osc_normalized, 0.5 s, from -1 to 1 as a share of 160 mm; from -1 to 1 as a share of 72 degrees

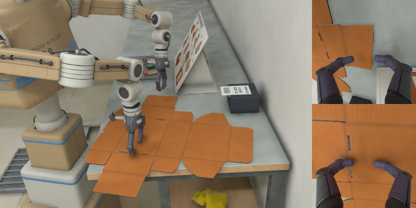R 391 -78 1, 0 -4 -100, 0 100 -4, 43, tips 0 -31 130, 0 29 129. L 390 297 38, -1 -31 -95, 0 95 -31, 45, tips 0 31 130, 0 -30 131. Base. Camera 761 -976 726, -26 83 -49, 96 25 -8

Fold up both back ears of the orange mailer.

[-0.004, -0.002, -0.035, 0.000, 0.000, 0.000, 0.28, 0.000, 0.000, 0.000, 0.000, 0.006, 0.009, -0.001, -0.072, -0.172, 0.003, 0.000, -0.001, 0.28, 0.000, 0.000, 0.000, 0.000, 0.000, 0.000, 0.000, 0.000, 0.000]
